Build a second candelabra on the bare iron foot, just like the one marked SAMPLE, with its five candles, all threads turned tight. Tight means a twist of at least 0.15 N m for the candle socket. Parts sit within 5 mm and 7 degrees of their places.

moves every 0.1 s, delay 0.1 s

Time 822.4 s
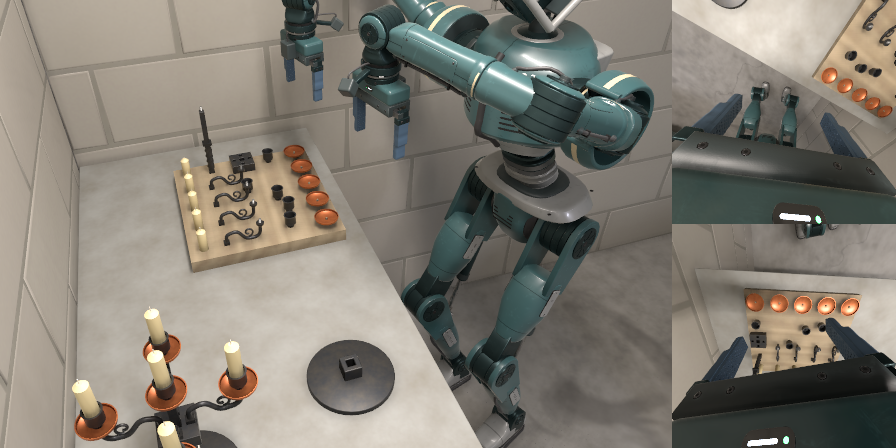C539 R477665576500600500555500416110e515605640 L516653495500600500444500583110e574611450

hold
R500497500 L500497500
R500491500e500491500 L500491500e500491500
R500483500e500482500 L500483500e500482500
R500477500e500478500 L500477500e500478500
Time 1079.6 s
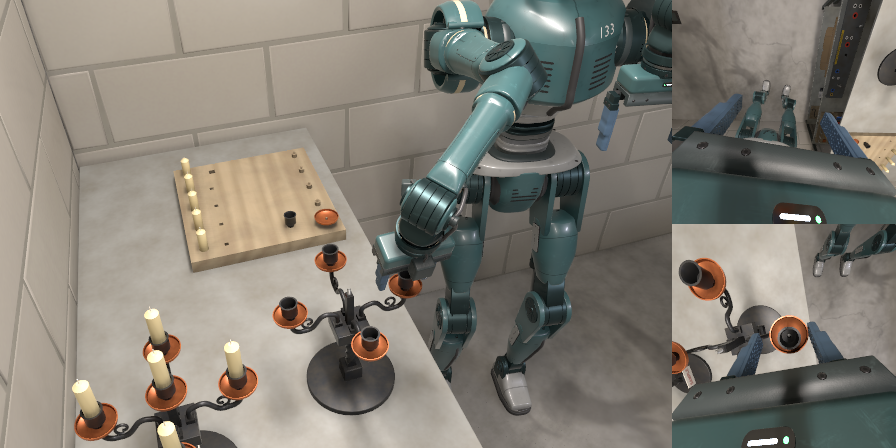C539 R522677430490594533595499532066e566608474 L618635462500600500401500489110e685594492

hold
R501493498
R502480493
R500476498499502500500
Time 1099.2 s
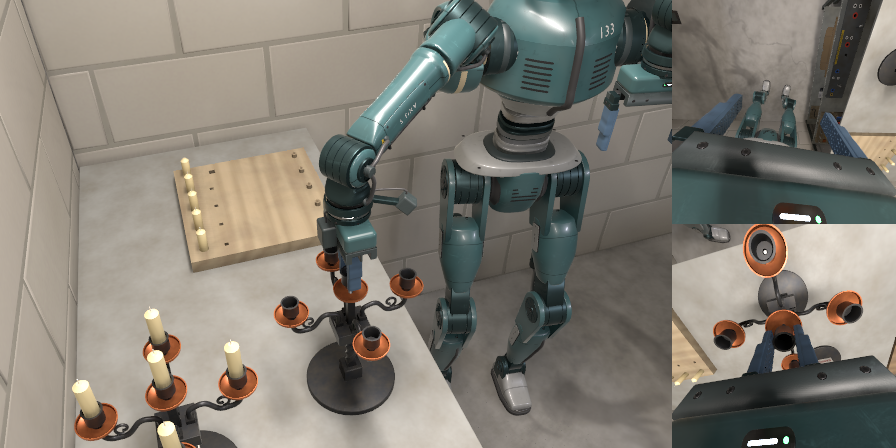C539 R501669422501600499530498405028e546593479 L618635462500600500401500489110e685594492

hold
R500501500
R500501500499500501500
R500502501
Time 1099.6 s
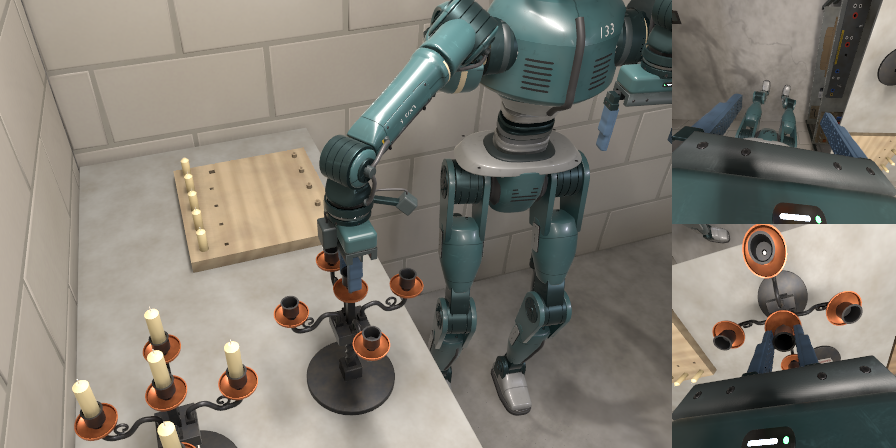C539 R501670422501600498530498405028e546593479 L618635462500600500401500489110e685594492

R500503501
R500504500
R499504500
R499505500
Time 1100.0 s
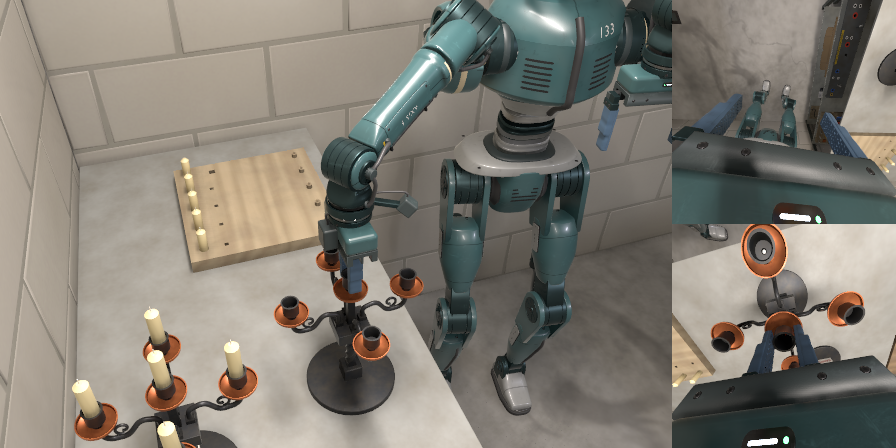C539 R501671422500600498530498405028e546592479 L618635462500600500401500489110e685594492

R500505500
R500503500
hold
hold
R500500500
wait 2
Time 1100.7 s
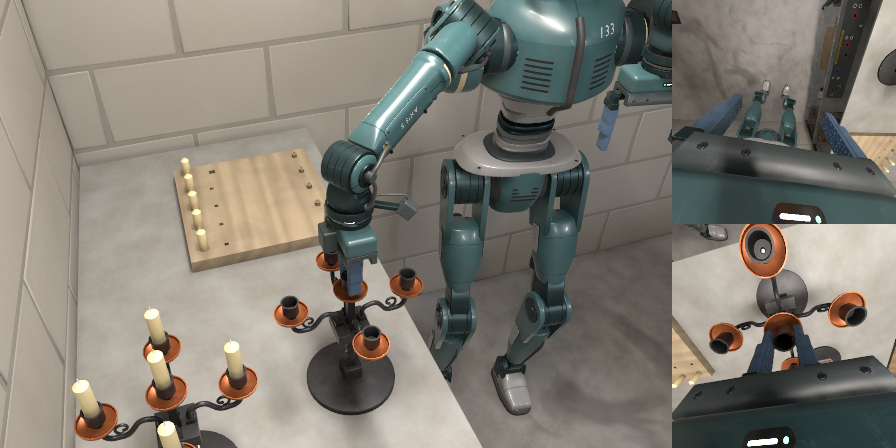C539 R501672422500600498530498405028e546593479 L618635462500600500401500489110e685594492

hold
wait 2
R499501500500524500500e510509495
R499501500500549499500
R500501500500557499500
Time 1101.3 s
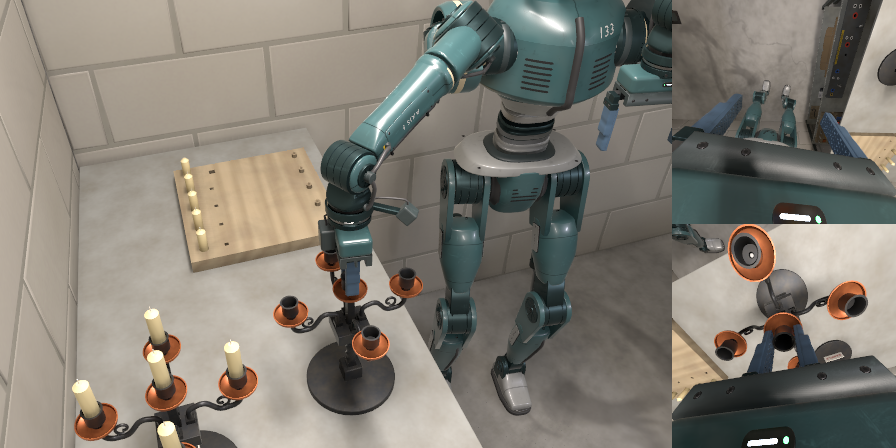C539 R501672422500600497505497400028e548595478 L618635462500600500401500489110e685594492

R500501500500557500500
R499501500500557500500
R499501500500557500500
R499501500500558500500
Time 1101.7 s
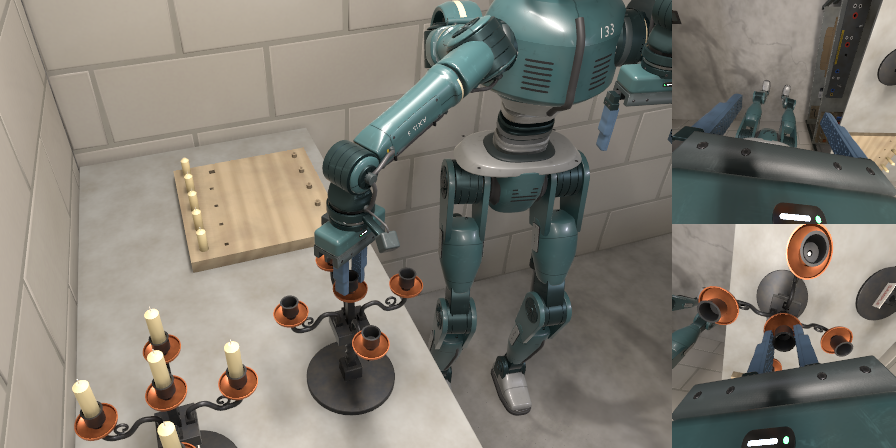C539 R501672422498600498427497432028e553599476 L618635462500600500401500489110e685594492

R499501500500558500500
R499501500500558500500
R499501500500557500500
R499501500500558500500
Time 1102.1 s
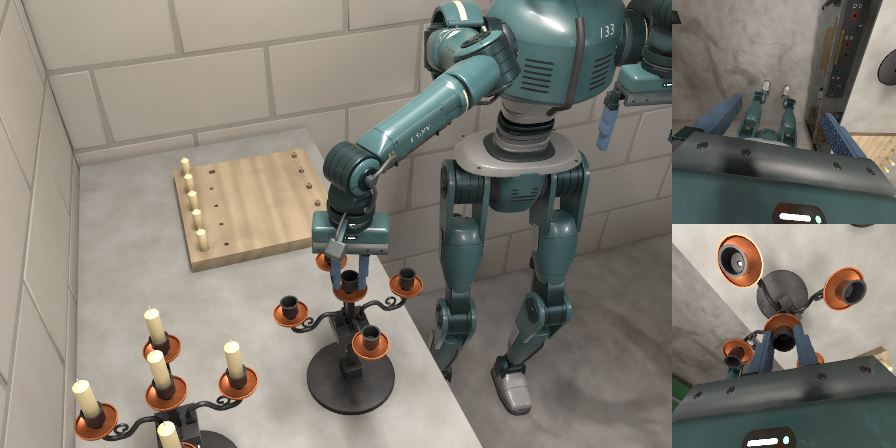C539 R501672422497600499401498513028e555604474 L618635462500600500401500489110e685594492

R500501500500558500500
R500501501500558500500
R499501501500557500500e500506498
R499501500500557500500
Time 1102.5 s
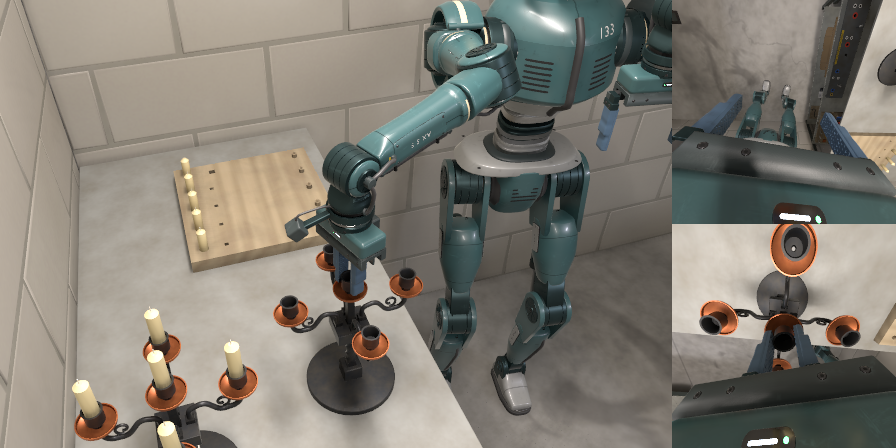C539 R501672422498600501448498585028e556608473 L618635462500600500401500489110e685594492

R499501500500557500500
R500501501500557500500
R500501500500558500500
R500501500500558500500
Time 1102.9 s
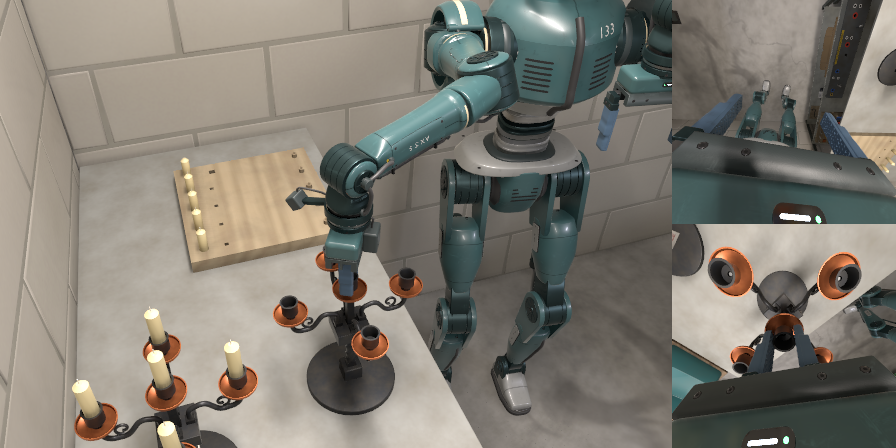C539 R501672423499600502532499595028e556611472 L618635462500600500401500489110e685594492

R500501500500557500500
R500501500500558500500e501502500
R500501500500558500500
R500501500499558500500
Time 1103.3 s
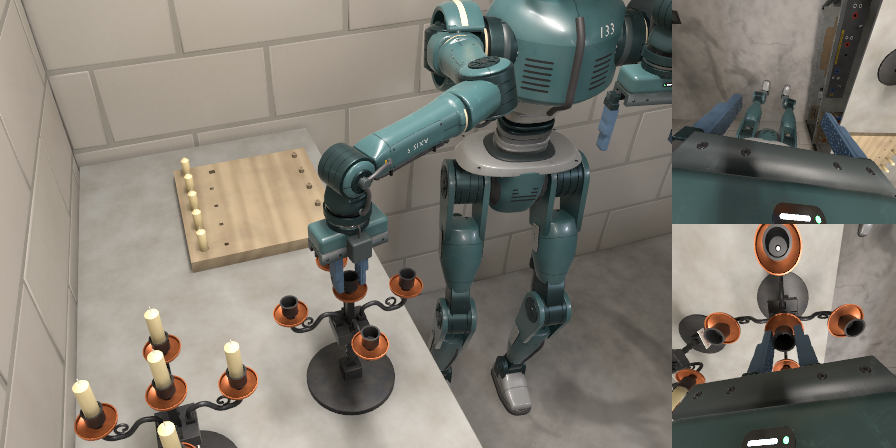C539 R501672423501600501593499536028e556613471 L618635462500600500401500489110e685594492

R500501500499558500500
R500501500500558500500
R500501500500553500500
R499501500500533500500
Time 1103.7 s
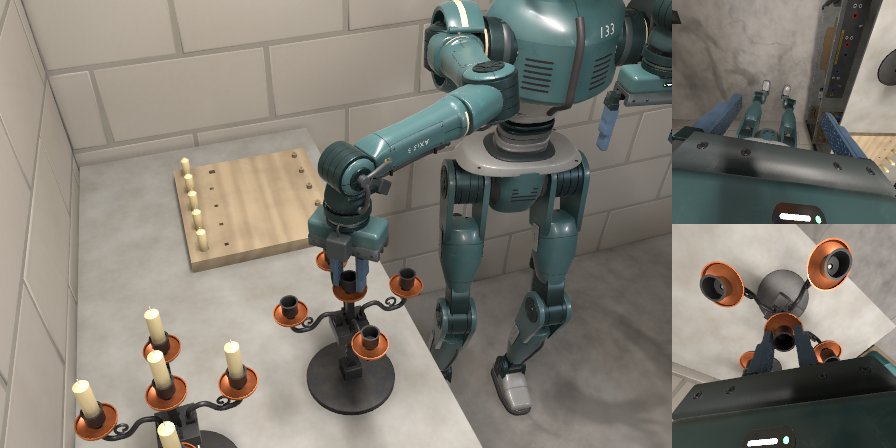C539 R501672423501600499587498451028e558615471 L618635462500600500401500489110e685594492

hold
hold
R500501500500500500500
R500501500500496500510
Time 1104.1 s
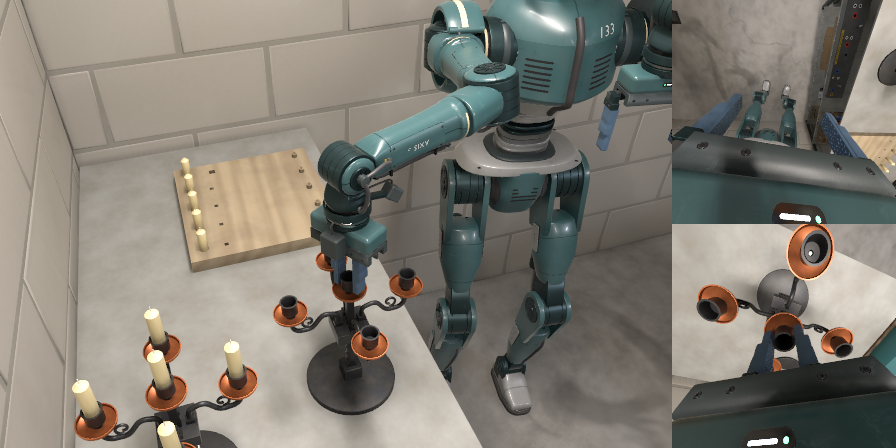C539 R501672423501600498576498435028e558616471 L618635462500600500401500489110e685593492

R499501500501476502509
R499501500501456503500e501495501
R500500499500447502500
R500499499500444501500
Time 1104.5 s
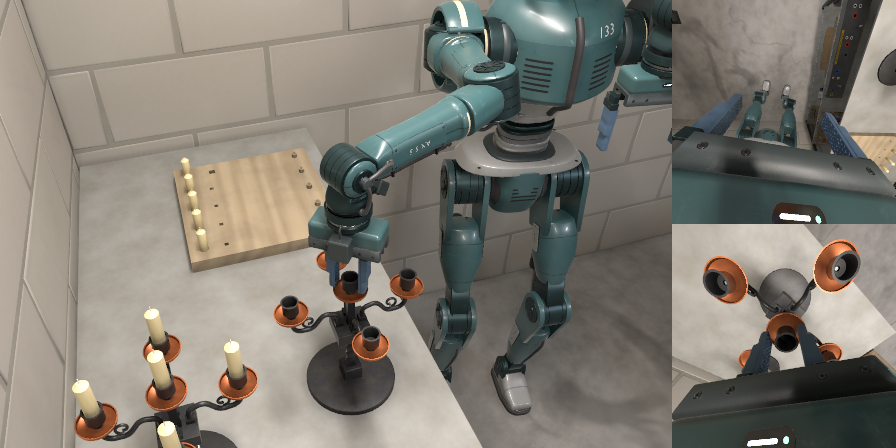C539 R501673422499600499597501475037e558615471 L618635462500600500401500489110e685594492

R500499500501445501500
R500500500501445500500
R501500500500444500500
R500500500500445500500
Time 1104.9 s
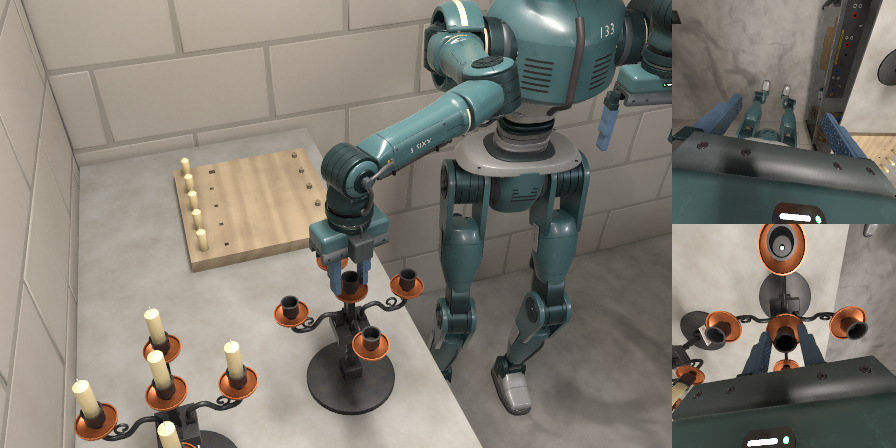C539 R501672422499600500582501557037e558613472 L618635462500600500401500489110e685594492

R500500500501445500500
R500500500500445500500
R500500500500445500500e498491502
R500500500500444501500
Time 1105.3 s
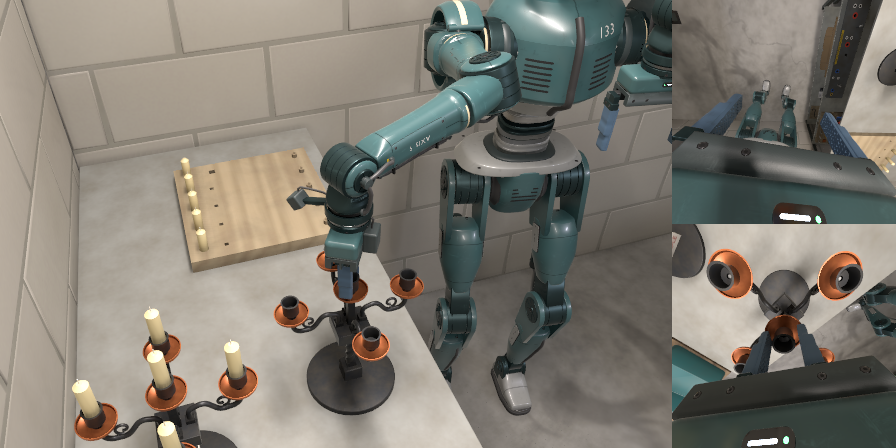C539 R501673422499600500512500599037e557611472 L618635462500600500401500489110e685594492

R500500500500444501500
R500500500501444500500
R500500500501445500500
R500500500500446500500
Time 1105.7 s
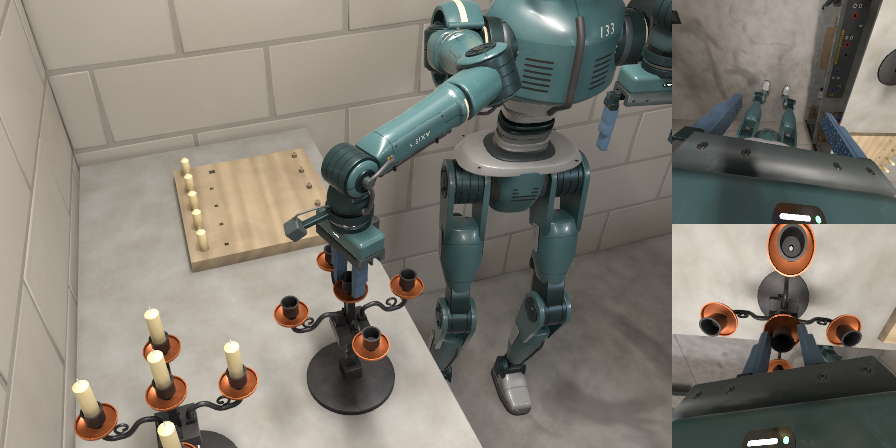C539 R501672422499600500433499574037e556608473 L618635462500600500401500489110e685593492

R500499500500445500500
R500500500500444500500e495490503
R500500500500445500500
R500500500500445500500
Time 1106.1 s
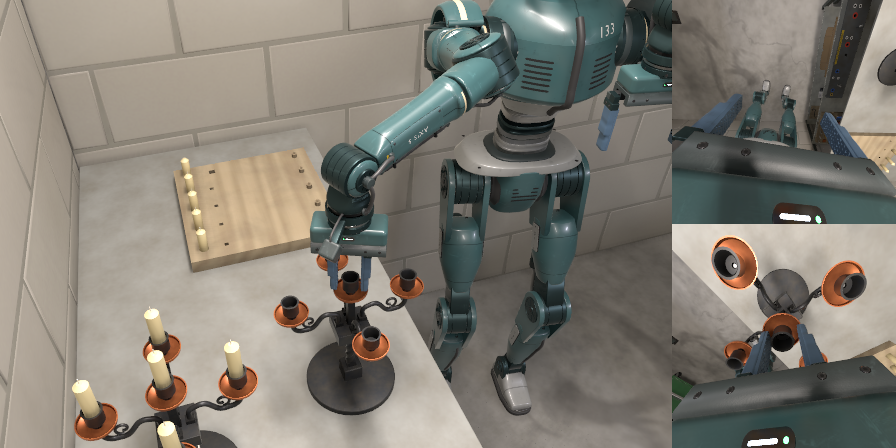C539 R501672422499600499400499499037e555605474 L618635462500600500401500489110e685593492

R500500500501445501500
R500500500500445501500
R501500500500444500500
R500500500501444500500
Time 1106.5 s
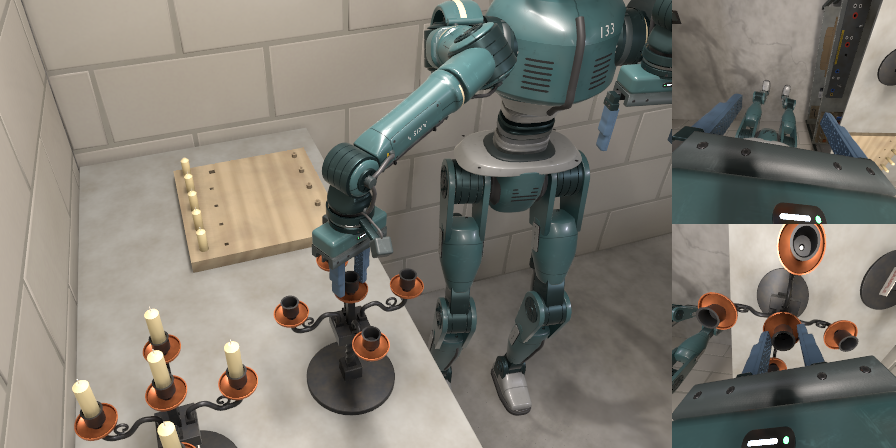C539 R501673422498600499434498425037e553601475 L618635462500600500401500489110e685593492

R500499500501444500500
R500500500500445500500e490489505
R500500500500445500500
R500500500501448500500
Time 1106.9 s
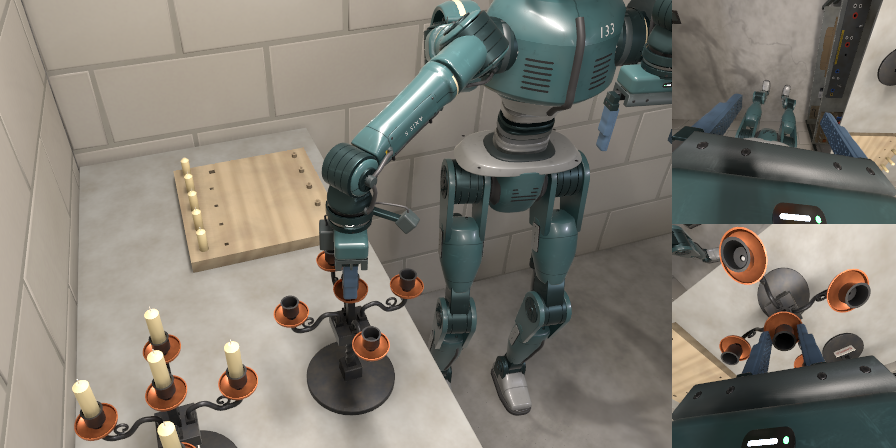C539 R501672422499600499514499401037e550597476 L618635462500600500401500489110e685593492

R500500500501469500500
R500500500500490500500
hold
hold
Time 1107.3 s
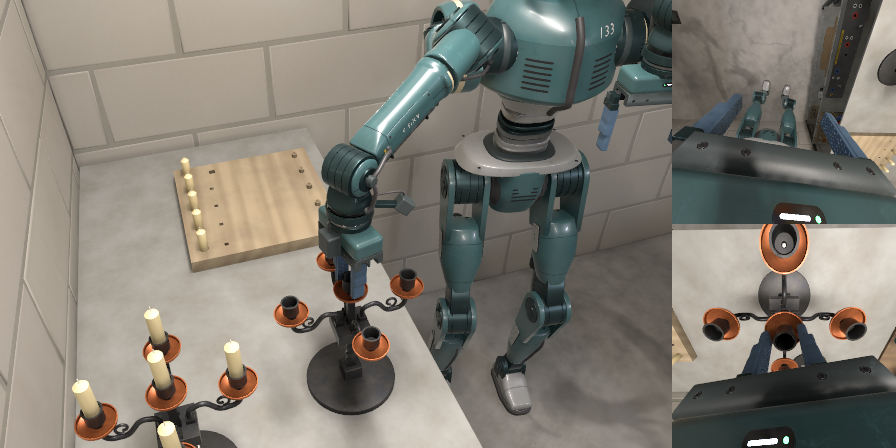C539 R501672422499600500550500414037e547595477 L618635462500600500401500489110e685593492

R500500500500500500463
hold
hold
hold
R500500500500504500500
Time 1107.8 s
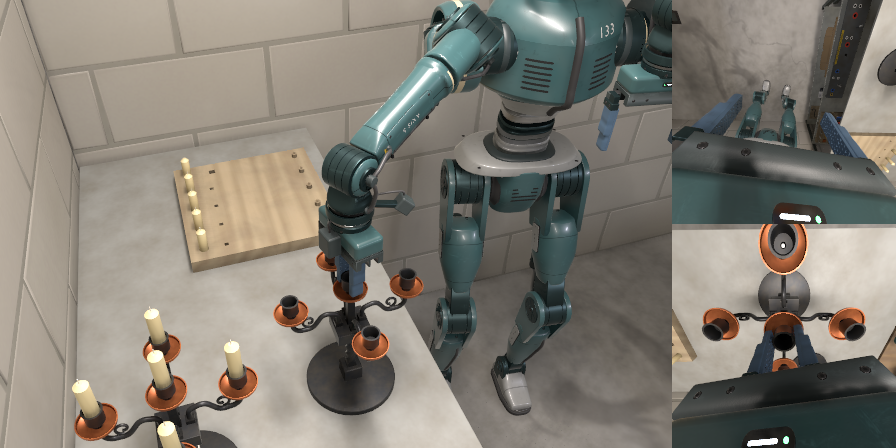C539 R501672422499600500551500414028e547595477 L618635462500600500401500489110e685593492

R500499500500524500500
R500499500499544500500
R500499500499553500500
R501499500499555500500
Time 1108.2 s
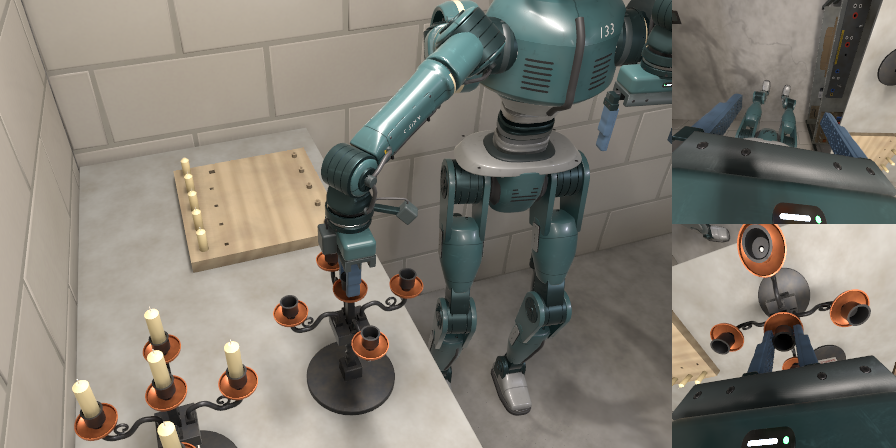C539 R501672422499600500517500402027e549597477 L618635462500600500401500489110e685594492

R500499499499556500500
R500499500500555500500
R500499500500555500500
R500499500499555500500
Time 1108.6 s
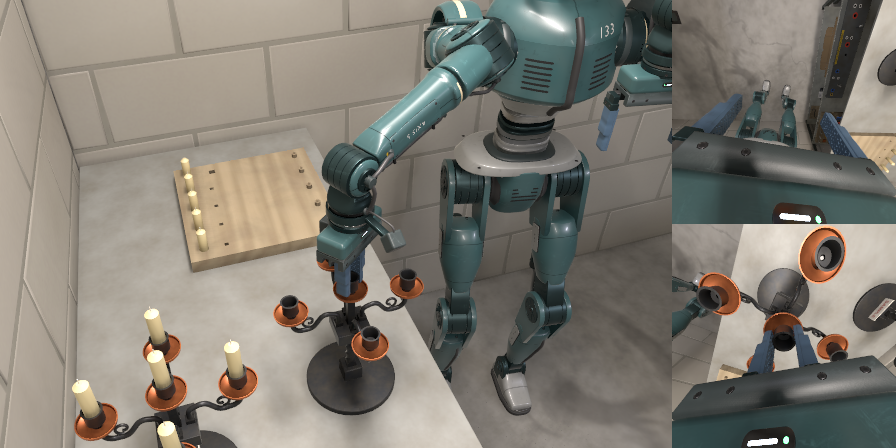C539 R501672422499600500438499422027e553601475 L618635462500600500401500489110e685593492

R500499500499556500500
R500499500499555500500
R499499500500556500500
R500499500500555500500
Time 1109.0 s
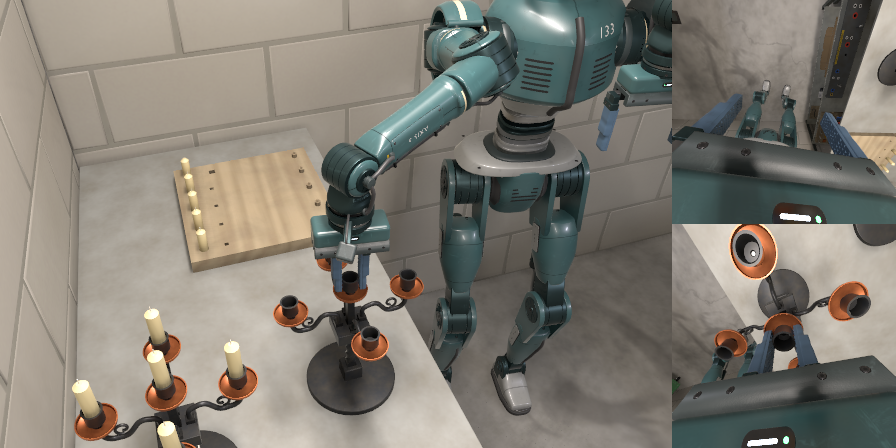C539 R501672422499600499400499495027e555605474 L618635462500600500401500489110e685593492

R500499500499555500500e503503499
R500499501499556500500
R500499501500555500500
R500499500500555500500
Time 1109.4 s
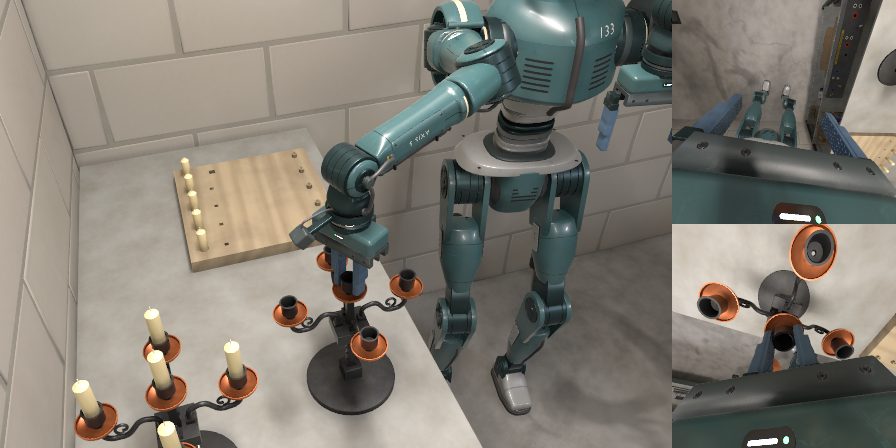C539 R501672422499600499430500572027e556607473 L618635462500600500401500489110e685593492

R500499500500555500500
R500499500499555500500
R500499500499555500500
R500499500499555499500
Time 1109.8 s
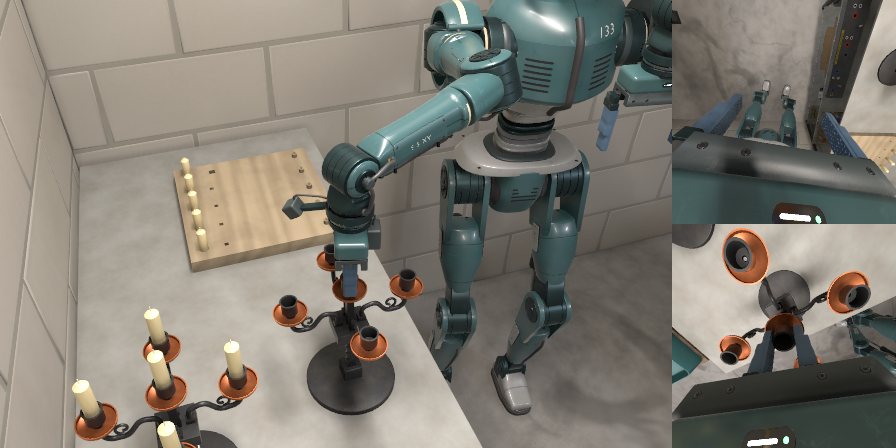C539 R501672422498600499508501600027e558611472 L618635462500600500401500489110e685593492

R500499500499555499500
R500499500500555500500
R500499501500555500500e501501500
R500499501499555500500
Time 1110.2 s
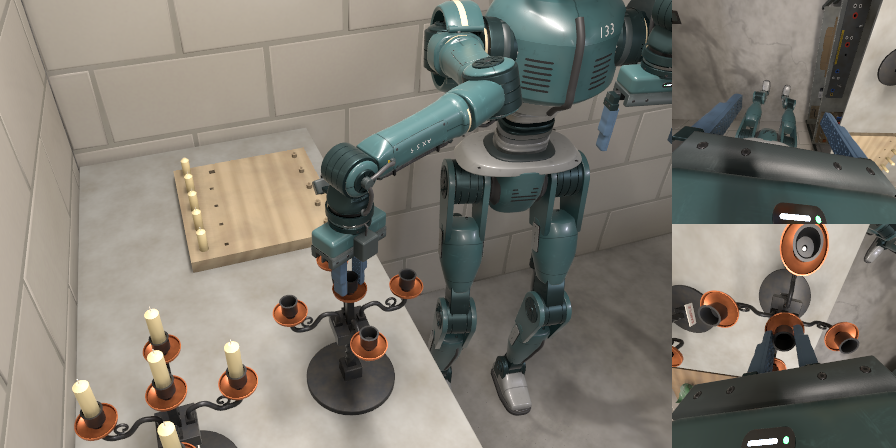C539 R501672422499600500580501560027e558613471 L618635462500600500401500489110e685593492

R499499500499556500500
R499499500500556500500
R499499500500556500500
R500499501499552500500
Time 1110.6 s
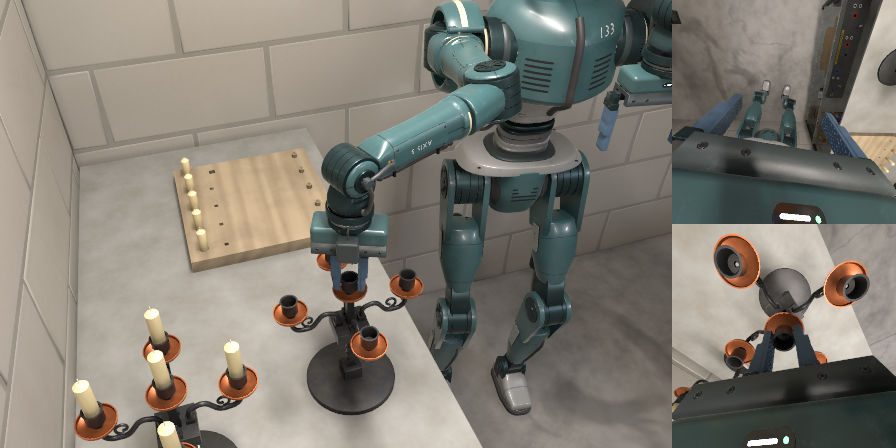C539 R501673422499600500598501480027e558615471 L618635462500600500401500489110e685593492

R500499501499531500500
R500499500500511500500
R500499500500502500500
hold
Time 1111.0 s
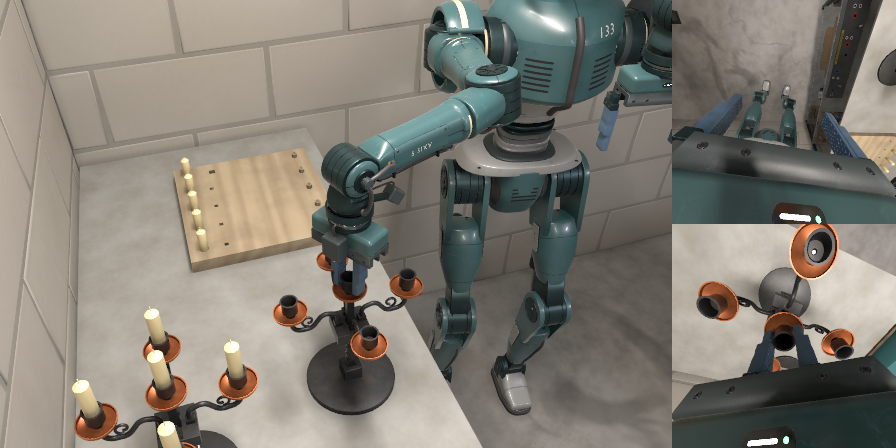C539 R501673422499600500577501436027e559616471 L618635462500600500401500489110e685593492

R500499500500496500510
R500499500500476500500
R500500501500454500500
R500500501500446500500
